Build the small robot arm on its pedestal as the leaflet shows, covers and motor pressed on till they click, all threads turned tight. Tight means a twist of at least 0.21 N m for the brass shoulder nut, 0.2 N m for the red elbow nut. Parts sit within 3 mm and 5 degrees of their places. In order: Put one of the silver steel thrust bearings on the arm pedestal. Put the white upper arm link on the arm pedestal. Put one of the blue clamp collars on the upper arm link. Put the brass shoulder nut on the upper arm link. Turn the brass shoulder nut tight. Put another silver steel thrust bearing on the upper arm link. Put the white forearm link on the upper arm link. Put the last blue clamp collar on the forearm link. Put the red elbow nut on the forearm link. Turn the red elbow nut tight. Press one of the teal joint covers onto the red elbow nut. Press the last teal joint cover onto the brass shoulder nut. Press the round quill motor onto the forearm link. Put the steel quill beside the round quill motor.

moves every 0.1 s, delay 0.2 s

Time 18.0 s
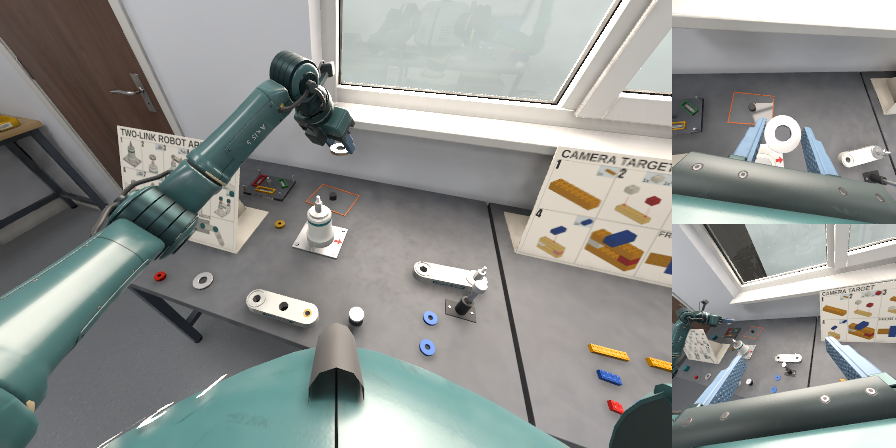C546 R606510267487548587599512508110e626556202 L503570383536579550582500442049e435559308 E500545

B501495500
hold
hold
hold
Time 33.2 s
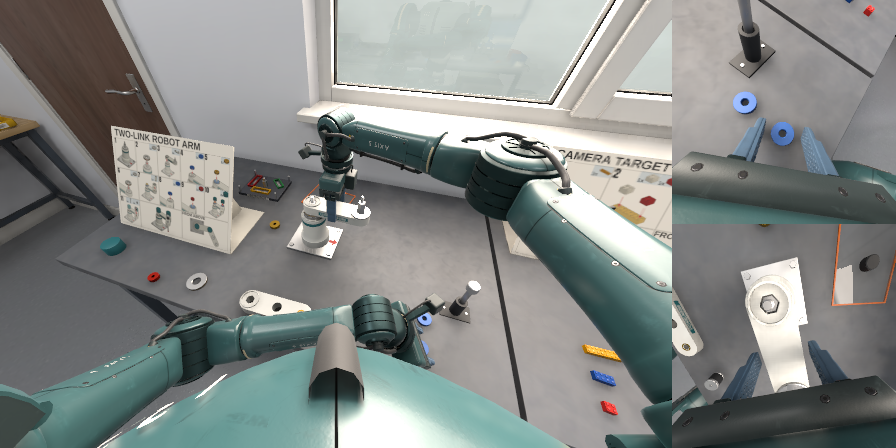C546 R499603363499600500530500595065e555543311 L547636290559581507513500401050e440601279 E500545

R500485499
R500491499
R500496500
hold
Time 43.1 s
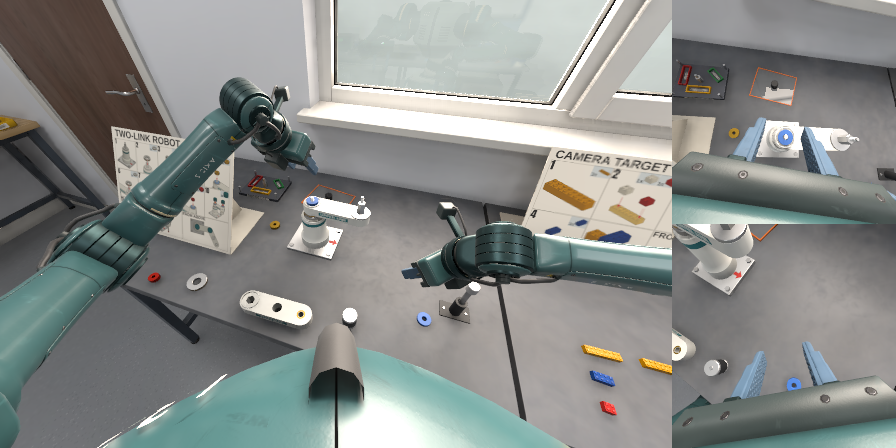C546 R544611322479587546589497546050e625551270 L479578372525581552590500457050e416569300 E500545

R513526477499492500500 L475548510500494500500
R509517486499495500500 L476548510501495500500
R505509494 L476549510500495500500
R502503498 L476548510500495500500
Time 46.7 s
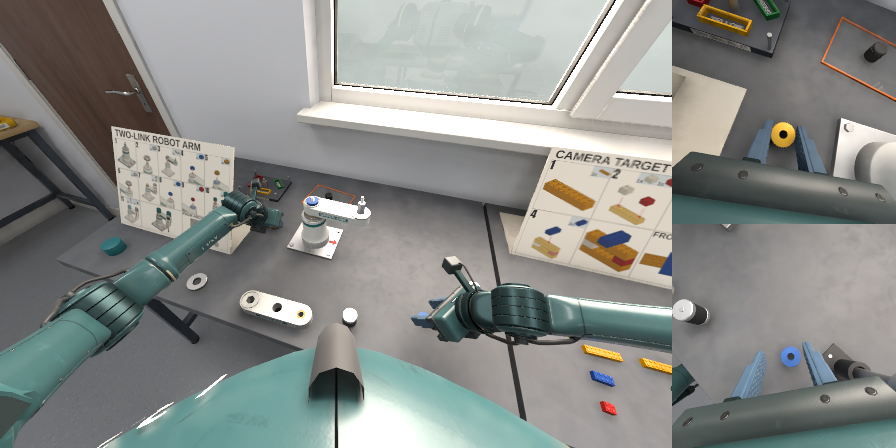C546 R549629308473588539580498560050e629554258 L450637384513582556597500478031e412587285 E500545

L505465497500502500500
L510457493500503500500
L514453490500504500500
L517452488500504500500
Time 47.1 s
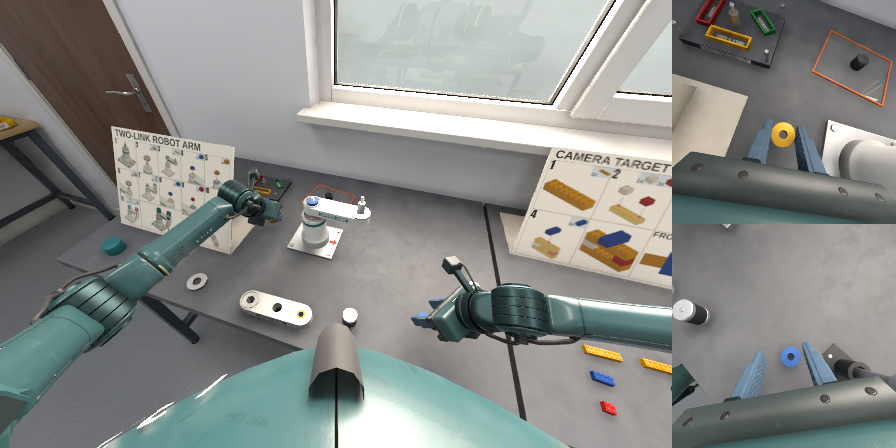C546 R549629308473588539580498560050e629554258 L452625383514582556597500476031e408583287 E500545

L518453488499504500500
L518453488499504500500
L518452487500504500500
L518452487500504500500e506487512
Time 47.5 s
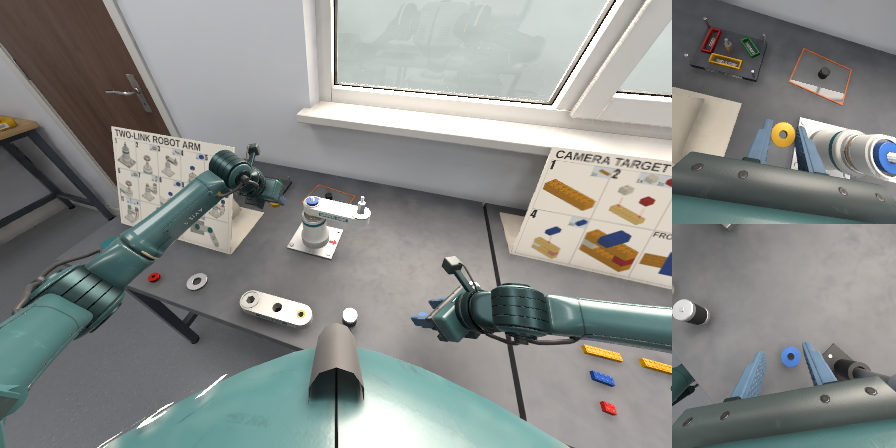C546 R549629308473588539580498560050e629554258 L458607378517582555596500471031e407579289 E500545

L518453488500504500500
L519453488500504500500
L518452487500504500500
L519452486500504500500
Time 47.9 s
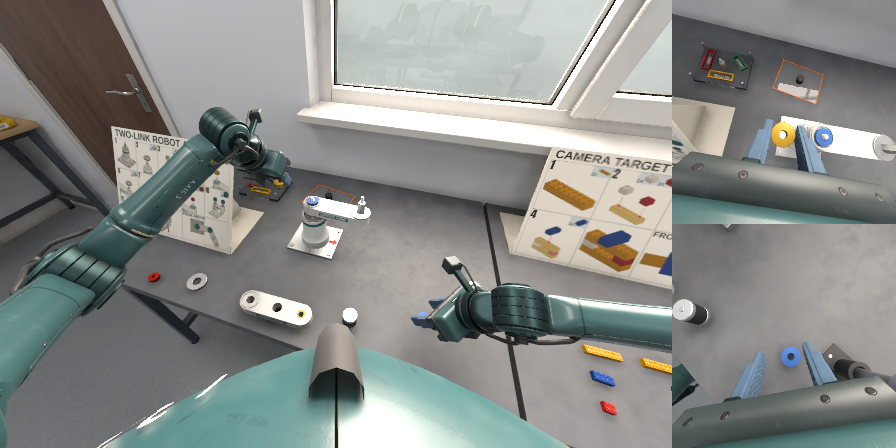C546 R549629308473588539580498560050e629554258 L467583372520582554594500465031e410571296 E500545

L520458486500505500500
L522480486500507501500
L521506486499509500500
L514531491500508500500
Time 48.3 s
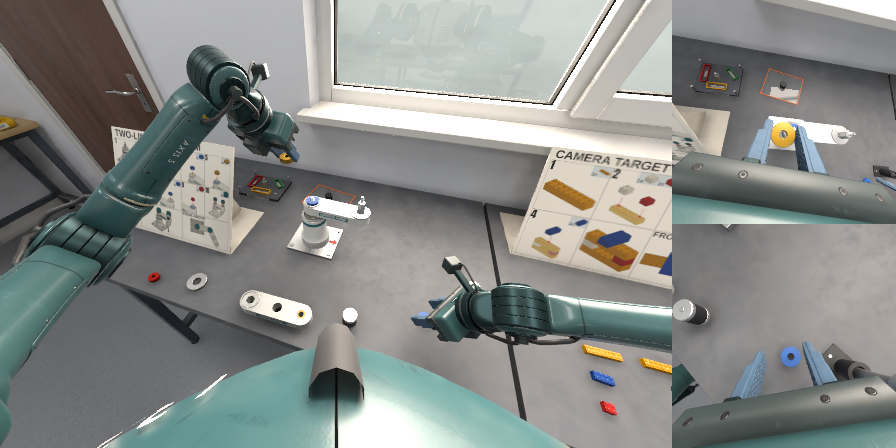C546 R549629308473588539580498560050e629554258 L474566367523582553591500459031e413563301 E500545

L506545496500506500500
L501547499500504500500
L500543500500503500500e496524485
L501532500e498518489
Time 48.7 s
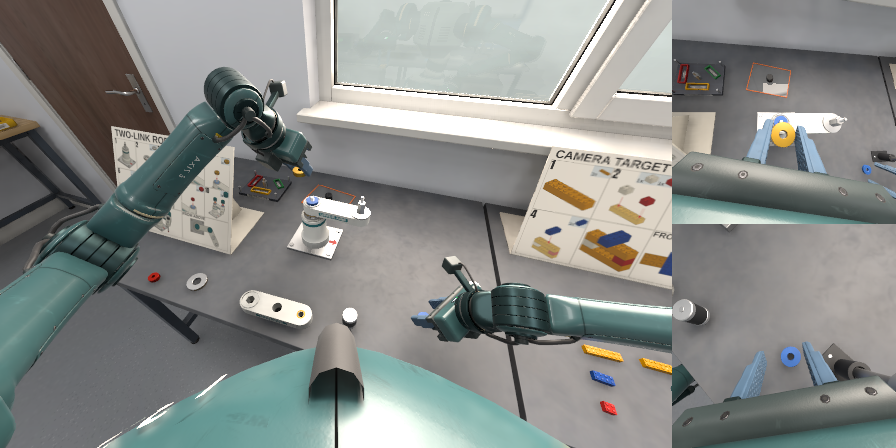C546 R549629308473588539580498560050e629554258 L481576363529582549586501449031e413569298 E500545

L500521500500501500500
L499510500
hold
L500500500
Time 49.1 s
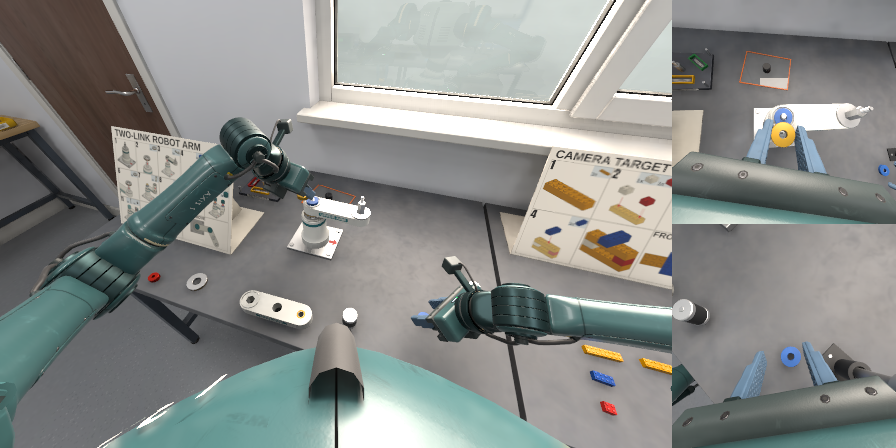C546 R549629308473588539580498560050e629554258 L481590363530582548584500446031e412576294 E500545

hold
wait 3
L503500505
L507501510
L509503513
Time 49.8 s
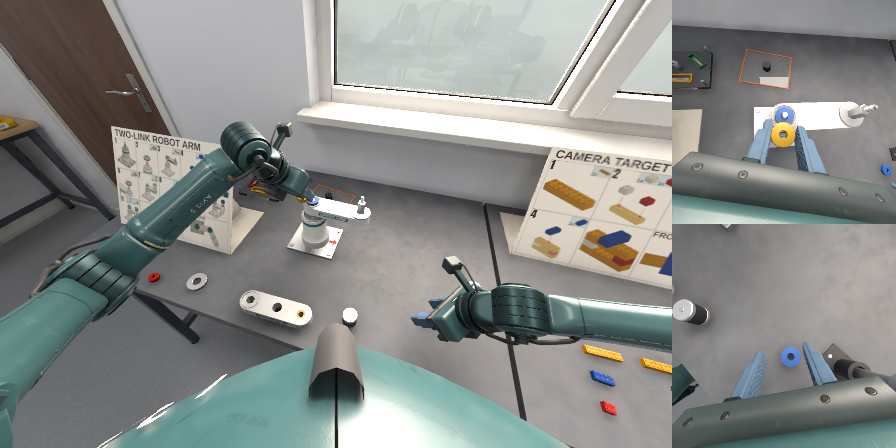C546 R549629308473588539580498560050e629554258 L481591363530582548584500446031e411577293 E500545

L509505513
L506505510
L505504506
L502505503
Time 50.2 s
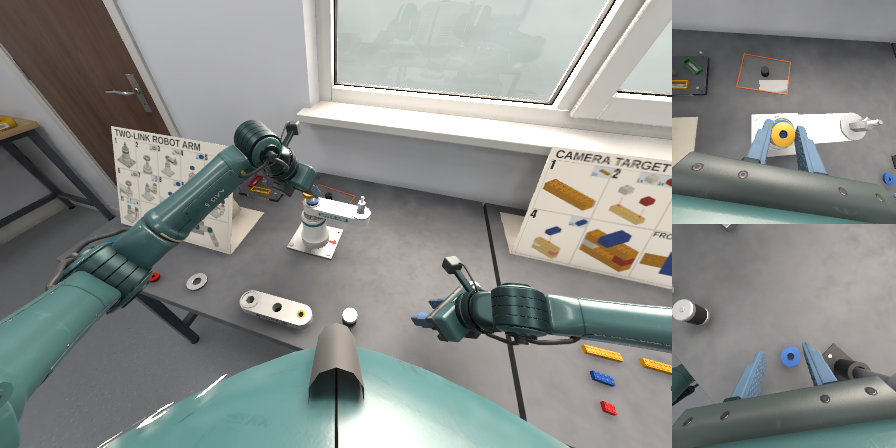C546 R549629308473588539580498560050e629554258 L485593369530582548584500446031e417576296 E500545

L501505501
hold
L500501500
hold
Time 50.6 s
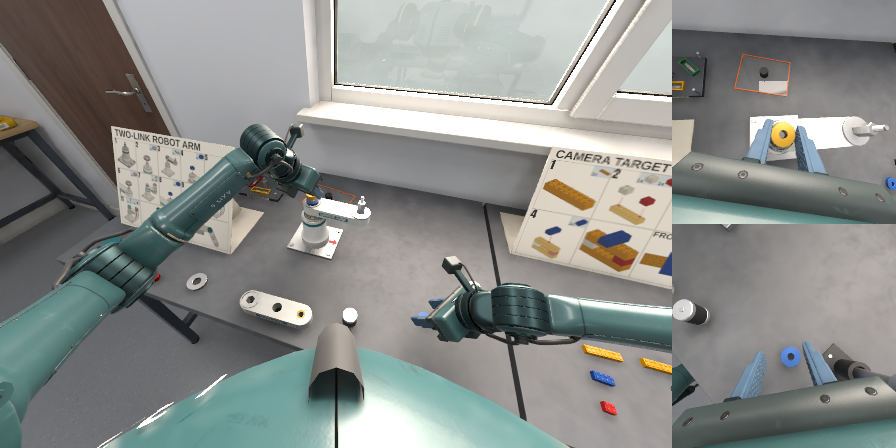C546 R549629308473588539580498560050e629554258 L485595370530582548585501447031e417576296 E500545

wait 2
L500501500
L500503501
L500504501
L500500500
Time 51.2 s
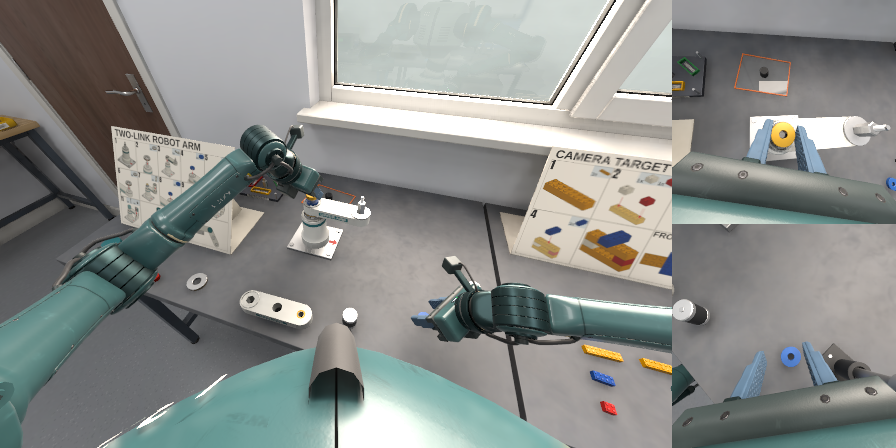C546 R549629308473588539580498560050e629554258 L485595370530582548584500446031e417577296 E500545

hold
hold
hold
hold
hold
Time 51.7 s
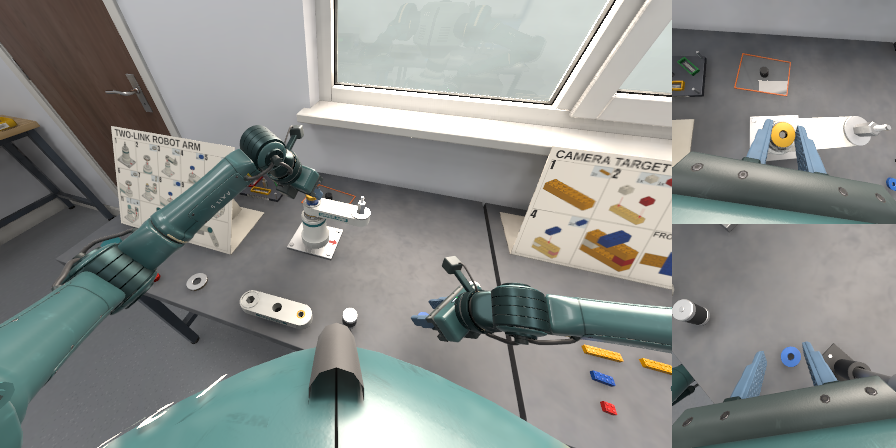C546 R549629308473588539580498560050e629554258 L485595370530582548584500446031e417577296 E500545

L501500501500500500513
hold
hold
hold
hold
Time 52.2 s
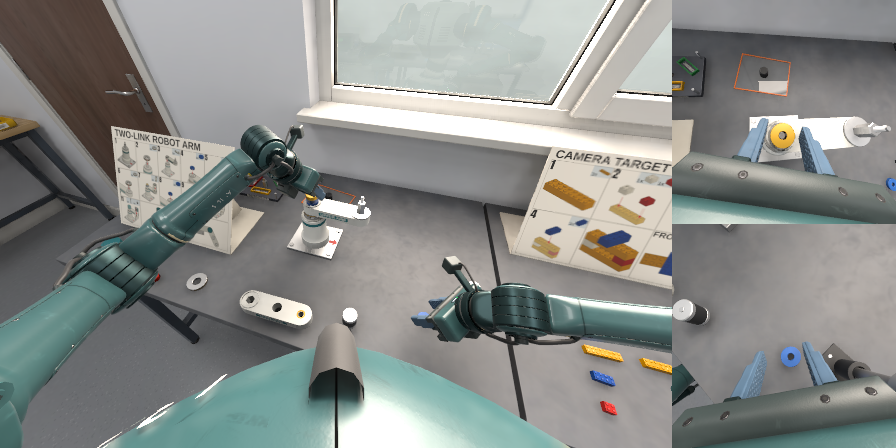C546 R549629308473588539580498560050e629554258 L485595370530582548584500446044e417577296 E500545

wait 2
L500500500497497501500
L500499500494493503500
L499499500490487505500
L498500499486480506500
L499501499484474506500
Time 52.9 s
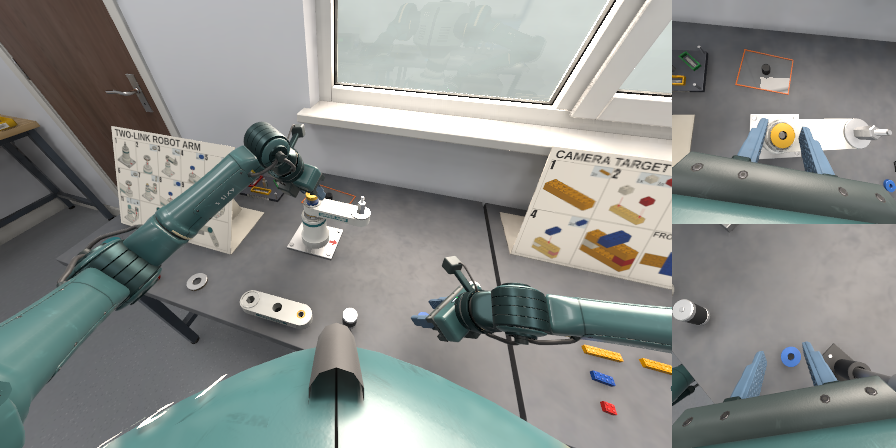C546 R549629308473588539580498560050e629554258 L485595370526585546587500451044e420575298 E500545

L499502498484470504500e528482514
L498501498485468502500e524479513
L498500498487467501500e518477511
L499500498489466499500
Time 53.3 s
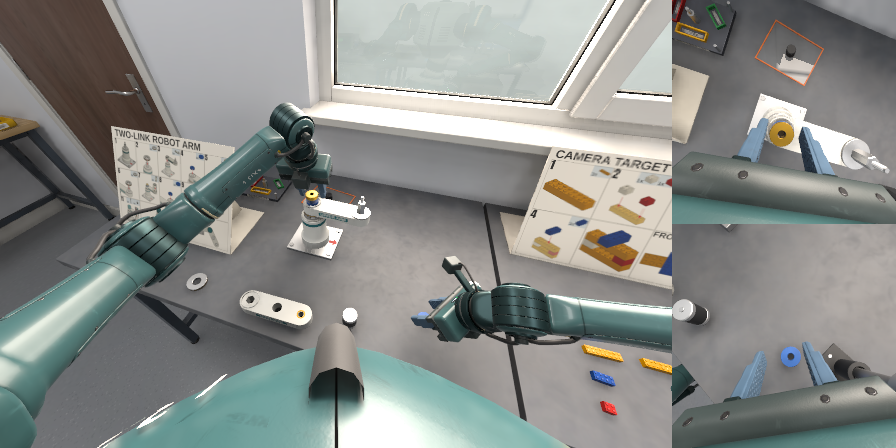C546 R549629308473588539580498560050e629554258 L485596370505595531599499485044e431569304 E500545

L500501498491466497500e514487505
L500501499492466497500
L499500499494465497500
L500500499495465496500
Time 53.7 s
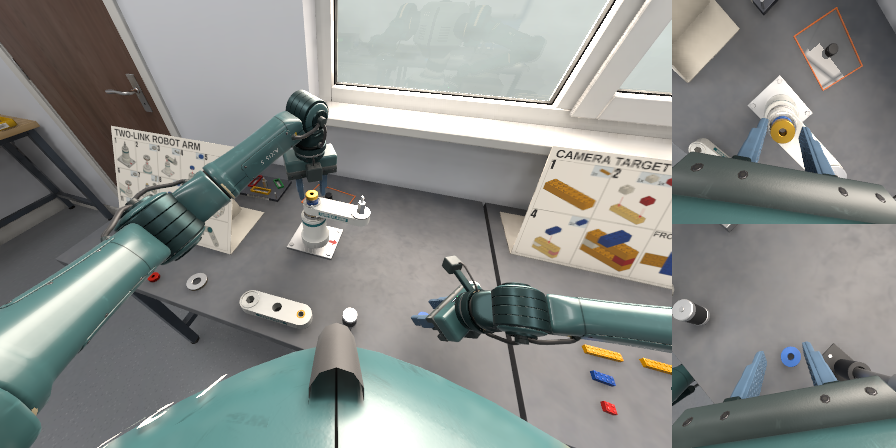C546 R549629308473588539580498560050e629554258 L484596369495599514593499536044e438561308 E500545

L500501499497465496500
L501501499498465497500e503497501
L500501500498464497500
L500499500499464497500
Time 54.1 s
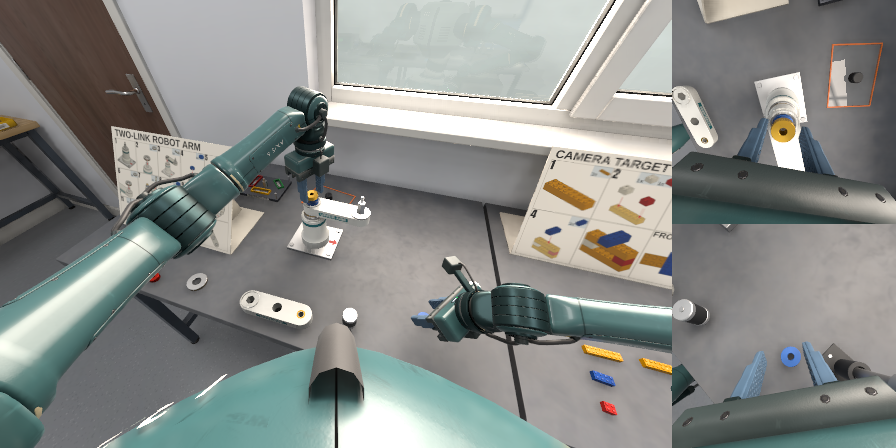C546 R549629308473588539580498560050e629554258 L484596368496600504563499578044e443559308 E500545

L500500500499465498500
L501500500499466499500
L501501500500468499500
L500500500500474499500
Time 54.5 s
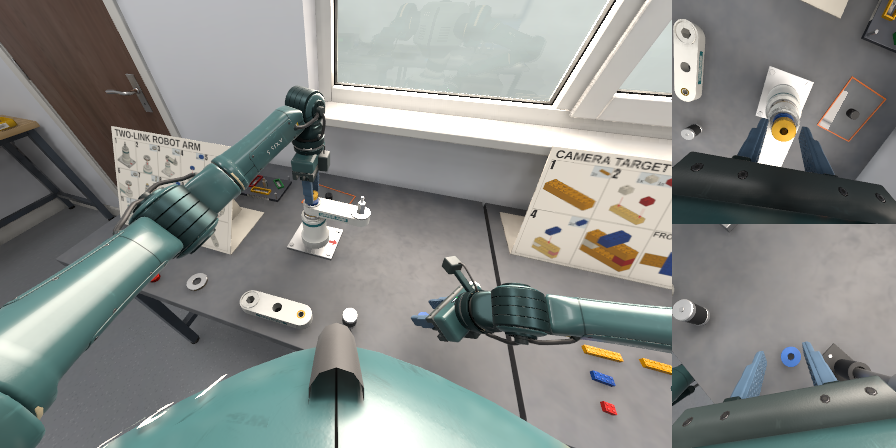C546 R549629308473588539580498560050e629554258 L484596368499600500514500599044e444559308 E500545

L499500500500482500500
L500500500500490500500
L500500500500496500500
hold
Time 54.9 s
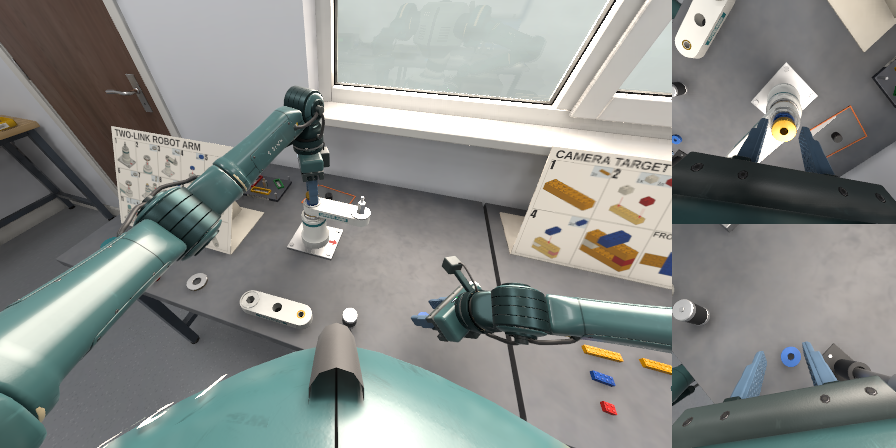C546 R549629308473588539580498560050e629554258 L484596368499600500475500597044e445560308 E500545

hold
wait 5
L500501500
L500502500500500500477
hold
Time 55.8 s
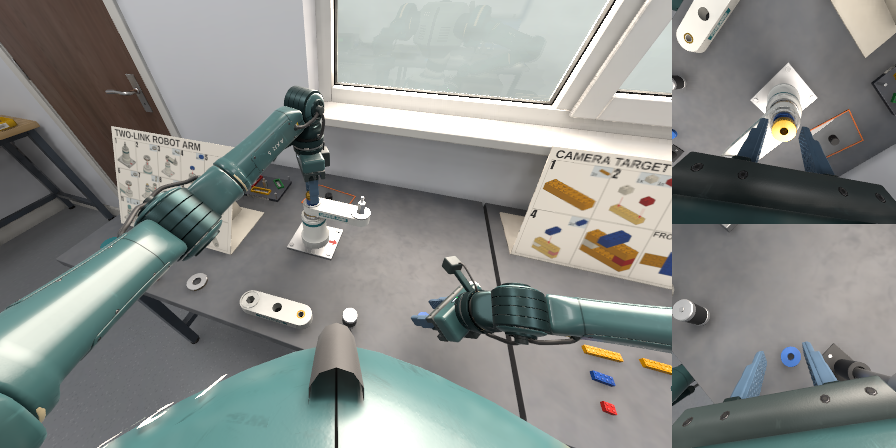C546 R549629308473588539580498560050e629554258 L484596368499600500472500596044e445560308 E500545

hold
hold
hold
hold
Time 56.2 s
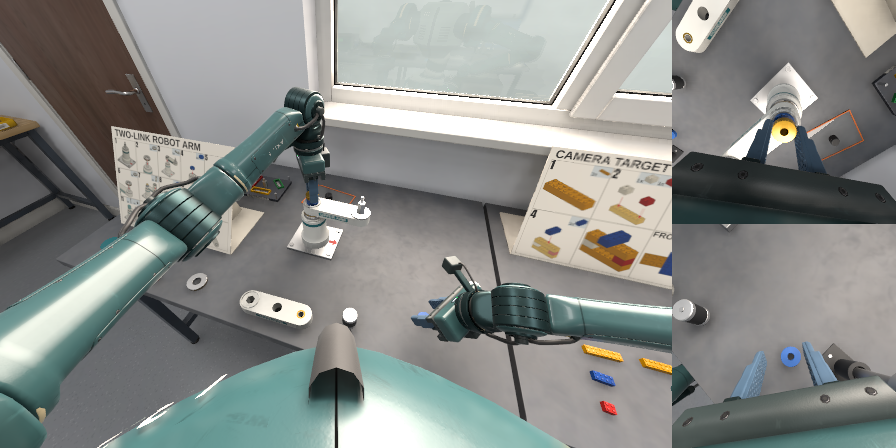C546 R549629308473588539580498560050e629554258 L484597368499600500472500596031e445560308 E500545

L500500501500523500500
L500500501500546500500
L500500501500554500500
L500500501500555500500
L500500501500555500500
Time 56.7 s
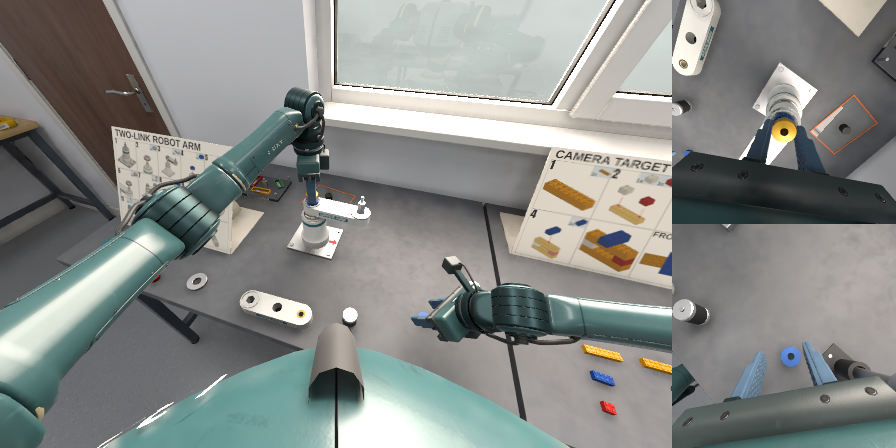C546 R549629308473588539580498560050e629554259 L484597368500600500505500600031e444559308 E500545

L500500501500556500500
L500500501500556500500
L500500502500556500500
L501500502500556500500
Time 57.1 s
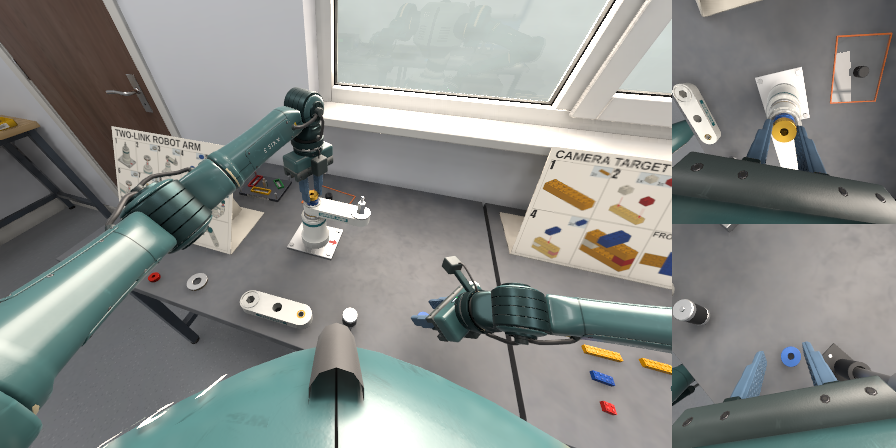C546 R549629308473588539580498560050e629554259 L484597368500600500576500565031e441557309 E500545

L501500502500556500500
L501500502500556500500
L501500502501555500500e500498501
L501500502501555500500
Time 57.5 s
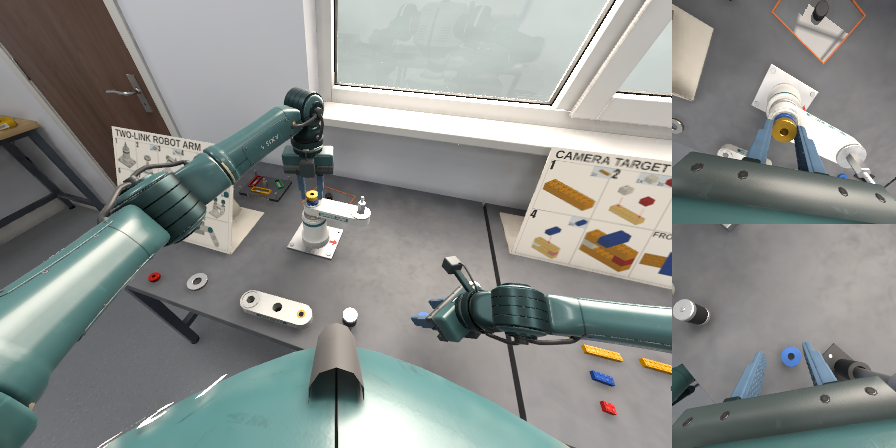C546 R549629308473588539580498560050e629554259 L484597368500600499599500487031e440554310 E500545

L502500502501556500500
L502500502500556499500
L502500502500556499500
L502500501501556499500
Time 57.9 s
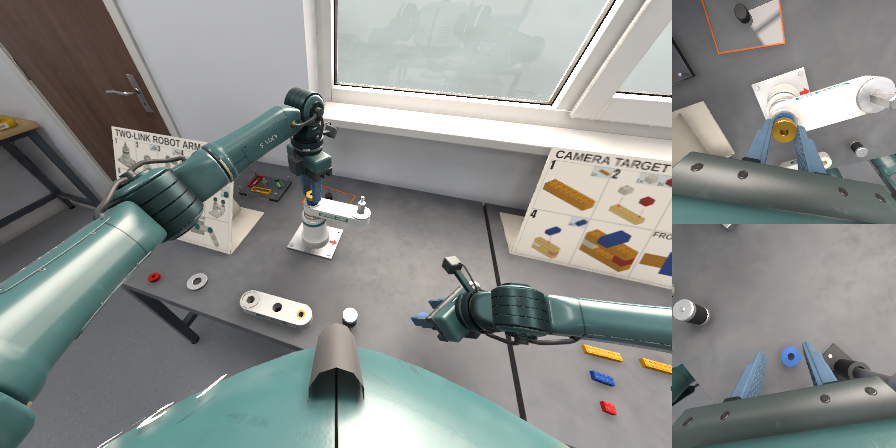C546 R549629308473588539580498560050e629554259 L484597368499600499558500418031e440552310 E500545

L502500501500556499500
L502500501500556500500
L502500501500556500500
L502500500500556500500
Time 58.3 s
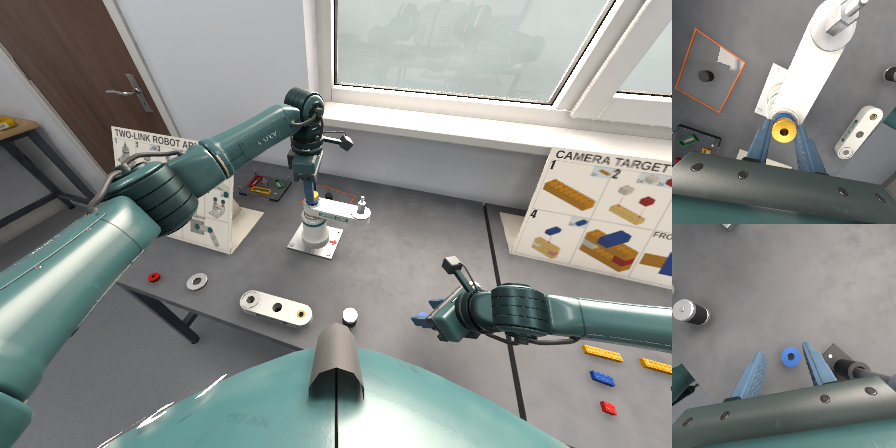C546 R549629308473588539580498560050e629554259 L484597368499600499479499402031e439550310 E500545

L502500500500556500500e500500500
L502500500499556500500
L502500500499555500500
L502500500500555500500
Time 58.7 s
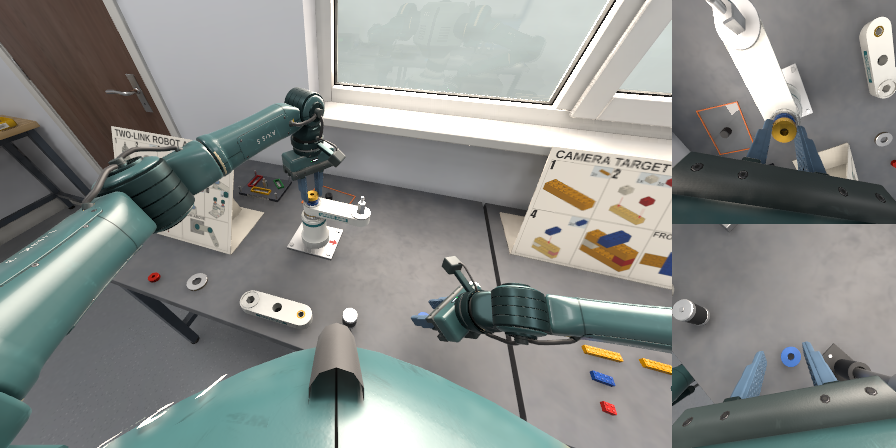C546 R549629308473588539580498560050e629554258 L484597368499600500413499450031e438549310 E500545

L501500500500551500500
L501500500500533500500
hold
hold
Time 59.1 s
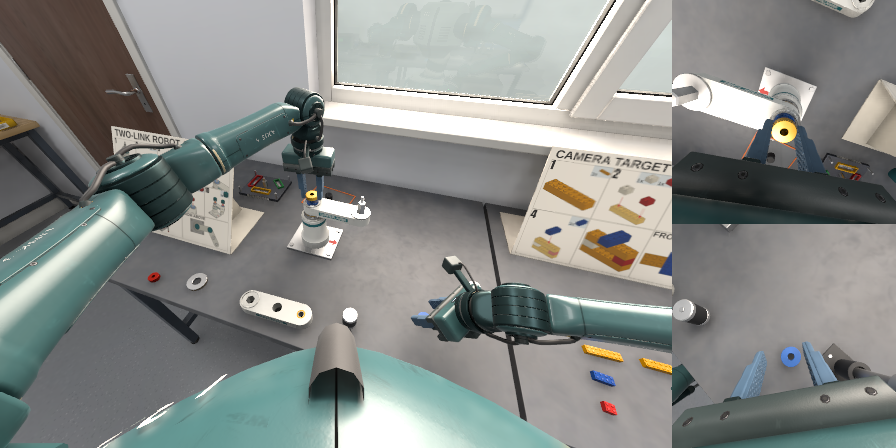C546 R549629308473588539580498560050e629554258 L484597369499600500404499528031e438548310 E500545

hold
L501500500500500500510
L501500500500500500508
hold
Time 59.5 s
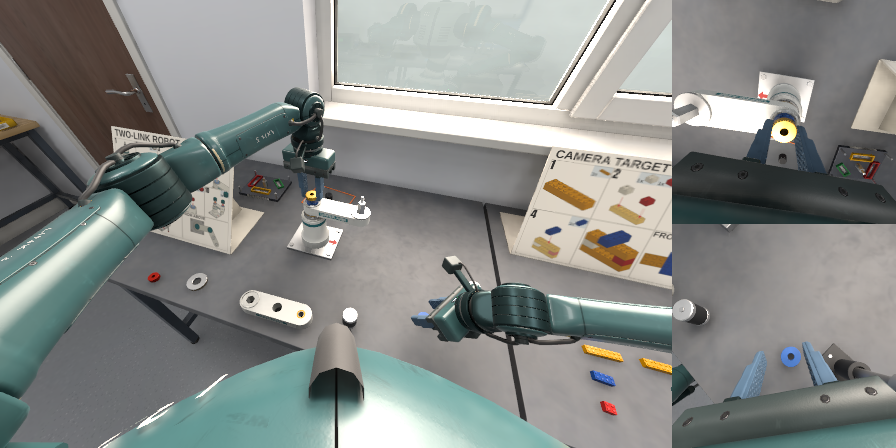C546 R549629308473588539580498560050e629554258 L484597369499600500407499538031e438547310 E500545

hold
L499500500500488500500
L499500500500467500500
L500501500500452500500
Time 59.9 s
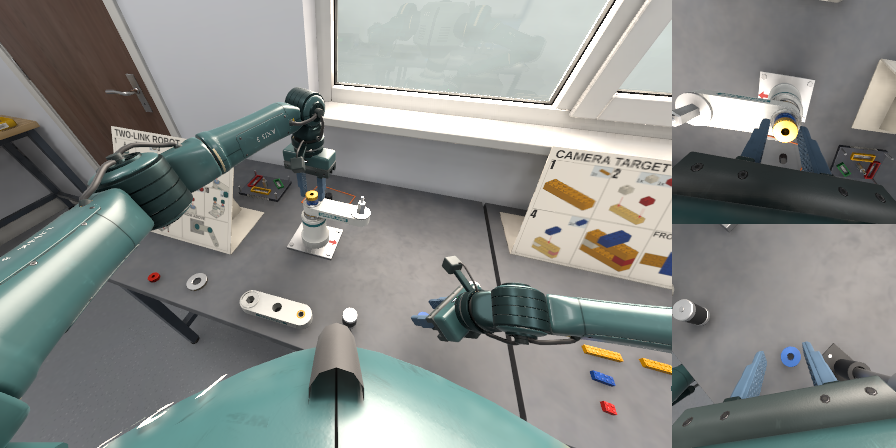C546 R549629308473588539580498560050e629554258 L484597369500600500407499538039e438547310 E500545

L500501500500447500500
L500500500500446500500
L500499500500446500500e502505499
L500500500500446500500
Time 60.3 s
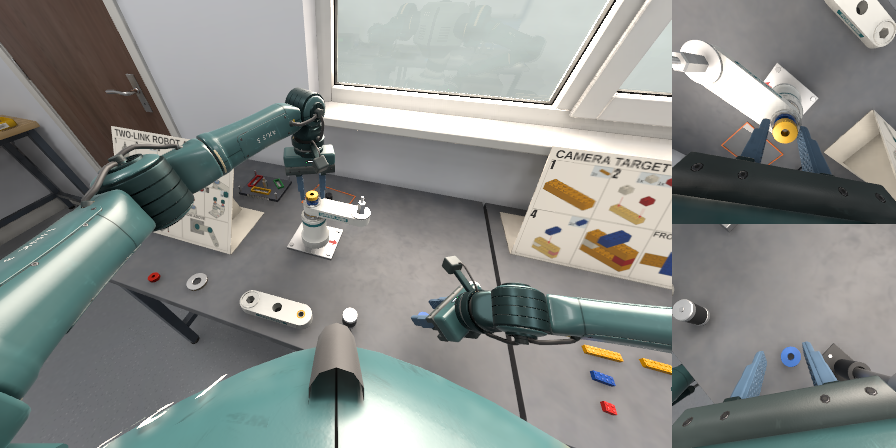C546 R549629308473588539580498560050e629554258 L484597368499600500403499477039e438548310 E500545

L500501500500446500500
L500500500500446500500
L500500500501446500500
L500500500501447500500
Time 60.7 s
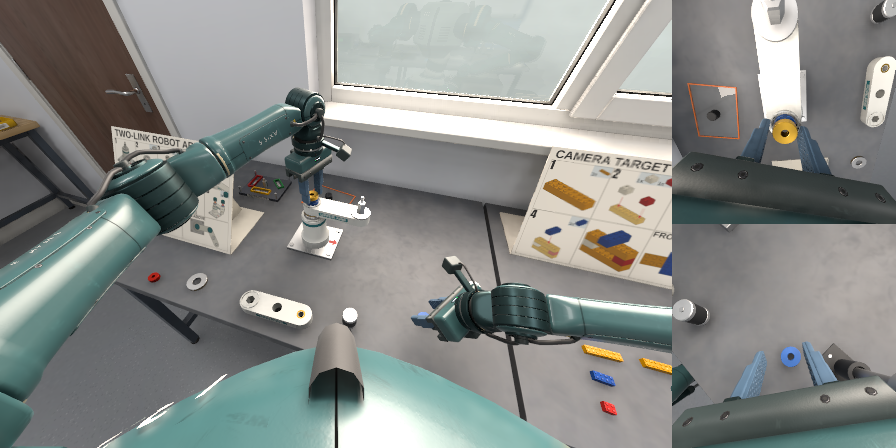C546 R549629308473588539580498560050e629554258 L484597368499600499450499413039e439550310 E500545

L500500500500447500500e502505499
L500500500500446500500
L500500500500446500500
L500500500500447500500
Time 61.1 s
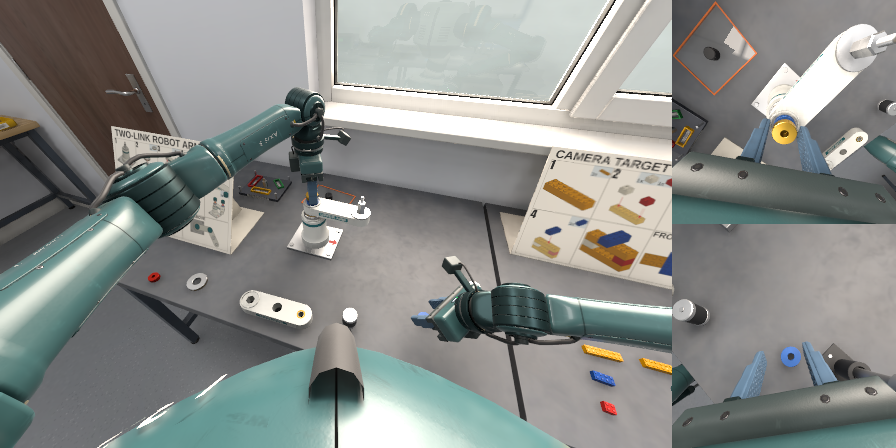C546 R549629308473588539580498560050e629554258 L484597369499600500528500404039e439551310 E500545

L500500500500447500500
L500500500501446500500e503507500
L500500500501446500500
L500501499500447500500
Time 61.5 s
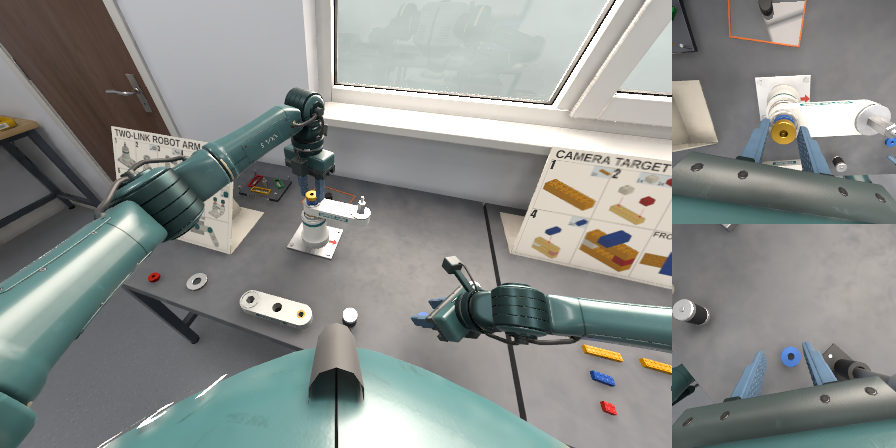C546 R549629308473588539580498560050e629554258 L484597369499600499593500463039e440554309 E500545

L500500500500447500500
L500500500500446500500
L500500500500446500500
L500500500500447500500
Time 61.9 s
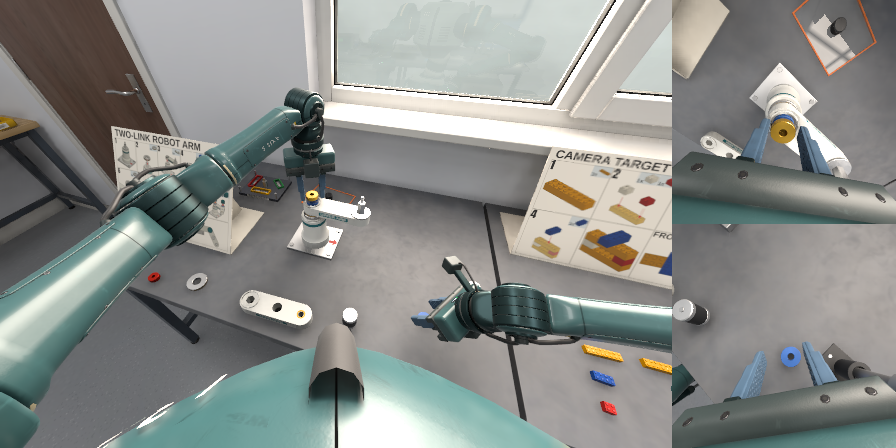C546 R549629308473588539580498560050e629554258 L484597368500600500591500541039e441556309 E500545

L500500500500447500500e506507499
L500500500500446500500
L500501500500446500500
L500500500500446500500
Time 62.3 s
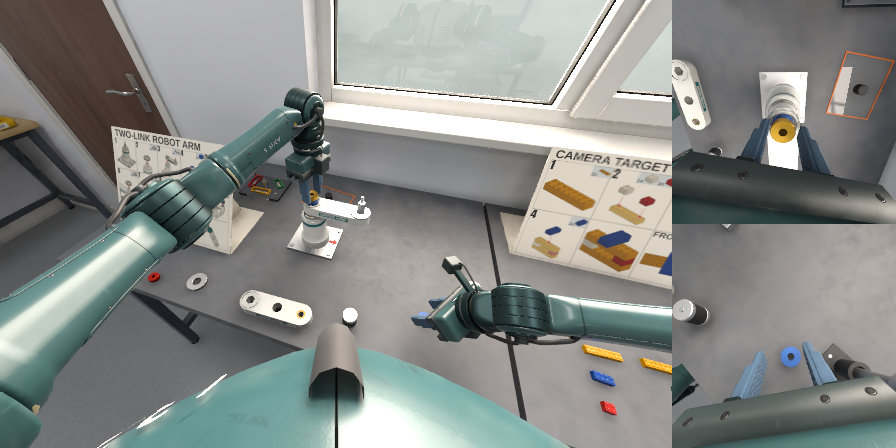C546 R549629308473588539580498560050e629554258 L484597369500600500543500590039e442558309 E500545

L500500500500447500500
L500500500500459500500
L500500500500480500500
hold
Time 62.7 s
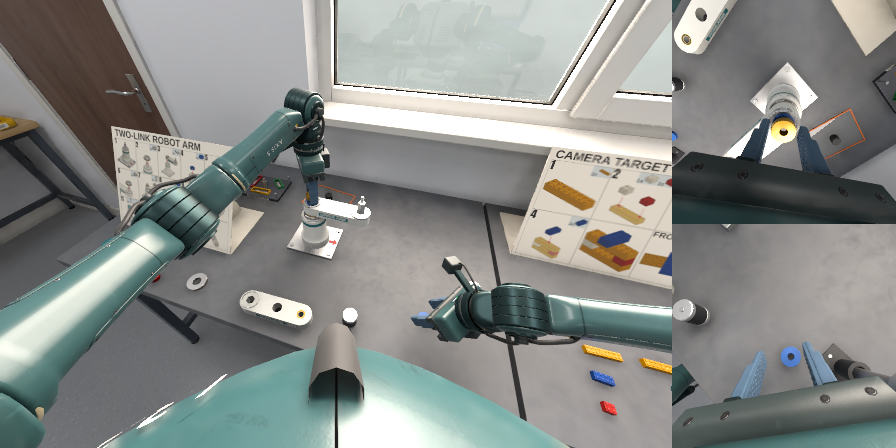C546 R549629308473588539580498560050e629554258 L484597368500600500464500593039e444560308 E500545

hold
L500500500500500500482
hold
hold
